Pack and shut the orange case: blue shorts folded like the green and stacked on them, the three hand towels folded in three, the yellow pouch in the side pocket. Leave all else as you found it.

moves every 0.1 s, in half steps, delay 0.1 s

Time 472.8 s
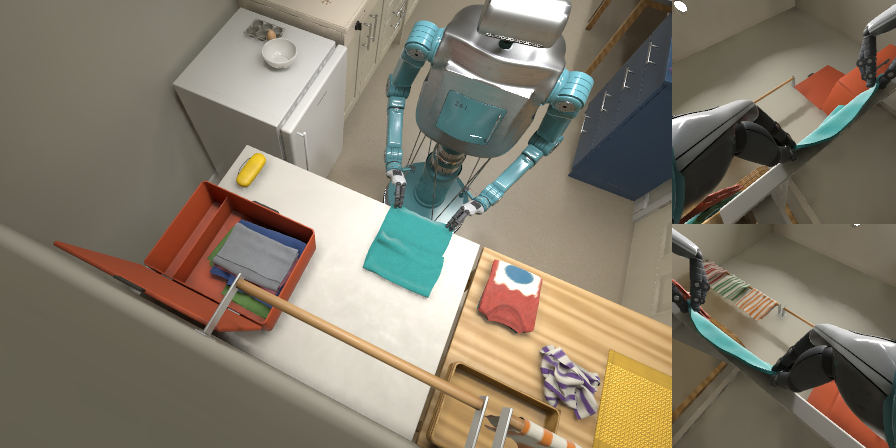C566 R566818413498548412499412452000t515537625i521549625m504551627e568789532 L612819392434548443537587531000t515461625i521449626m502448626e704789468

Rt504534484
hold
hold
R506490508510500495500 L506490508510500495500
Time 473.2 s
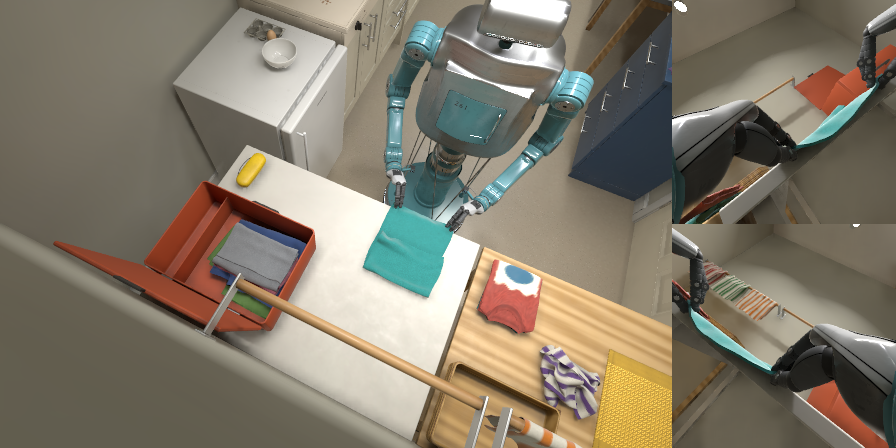C566 R566818413497548412499412452000t515538625i522550626m505551627e568789532 L612819392434548443537588531000t515461625i521449626m501448626e704789468

R511476518520500491500 L511476518520500491500
R512466525525500488500 L514466524524500489500
R511464524524500489500 L511462524524500489500t504466484
R511466524522500488500 L509464522524500489500
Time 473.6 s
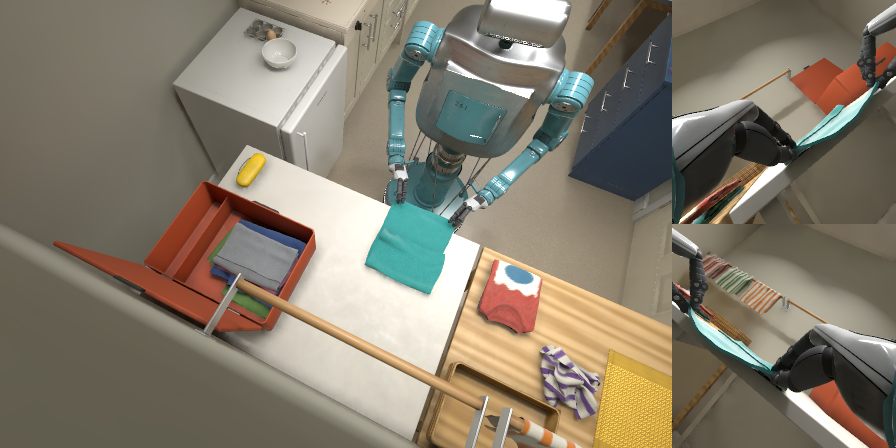C566 R568813418501561421493421439000t515538625i522550626m505550627e568786540 L615813396438561451543579544000t515461625i521449626m502451625e709786473

R511466524522500488500 L509466522524500489500
R511462521524500489500 L511464521522500491500
R509460520524500489500 L509460520522500491500
R509460520522500488500 L509458520524500489500
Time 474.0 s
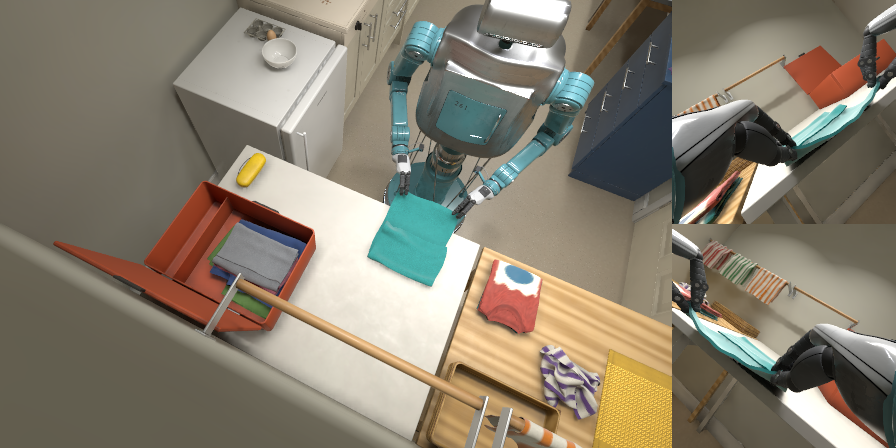C566 R570806423507573432487433427000t515538625i522550625m505550627e569784545 L617806401443573462549567556000t515461625i521449626m502451625e712784477

R508460518522500488500 L509458520524500489500
R508460518524500489500 L509460520524500489500
R508460515524500489500 L508462515522500488500
R501464501522500491500 L500464500521500489500
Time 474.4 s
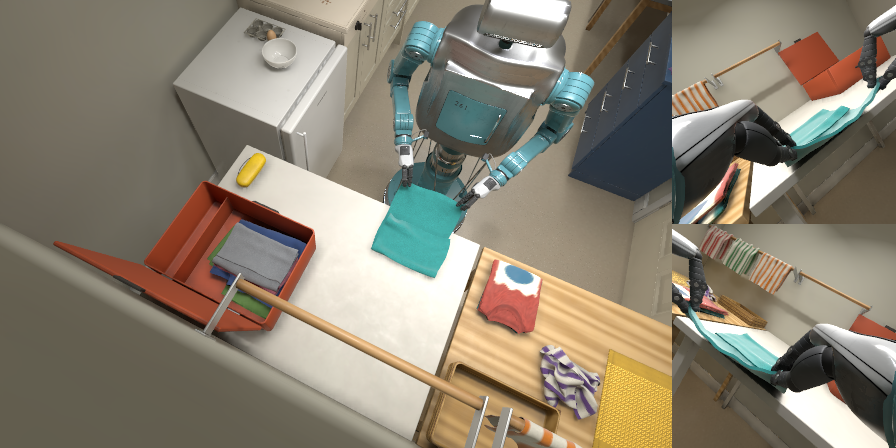C566 R572798427513582445482447417000t515538625i522550625m505549626e569784545 L619798405449582475553553566000t515461625i521449626m502451625e712784478

R492468485520500491500 L492468485521500489500
R488472475521500489500 L488472475522500491500
R489472473521500489500 L488472475522500491500
R489472476521500489500 L488472475521500489500
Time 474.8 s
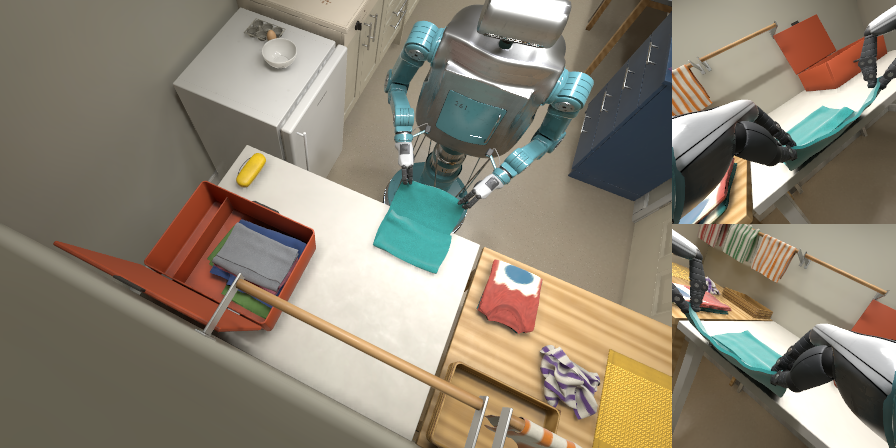C566 R571792424519588458479462410000t515538625i522549625m505549626e565789532 L617792402455588489556538573000t515461625i521449626m502451625e704789467

R488472475520500491500 L488472475520500491500
R486480471518500492500 L486480471520500491500e468506418
R485488467518500492500 L486488468517500491500e481498411
R483492465517500494500 L485492464515500492500e477494419
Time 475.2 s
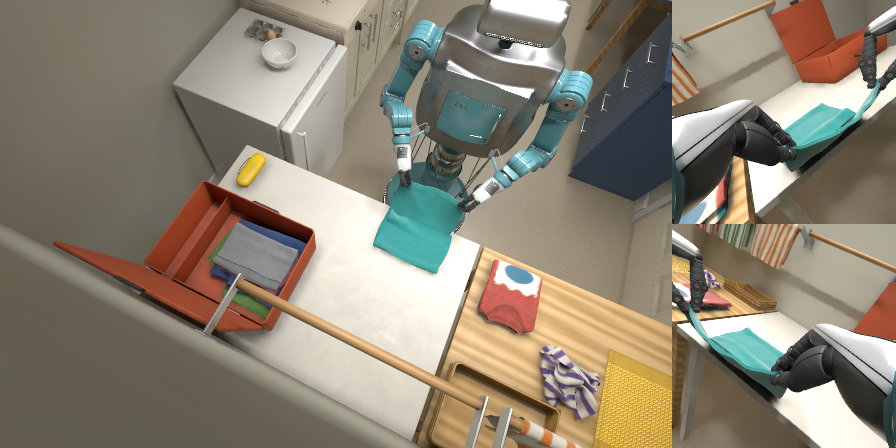C566 R568788418525592470477475406000t515538625i522549625m505549626e560791515 L615788397461592500559525577000t515461625i521449626m502451625e696791450

R483492465515500492500 L483494465515500492500
R483492465515500492500e464490436 L483492465515500492500
R483492465515500492500e451482441 L483492465515500492500
R482492467515500492500e458480442 L483492465515500492500
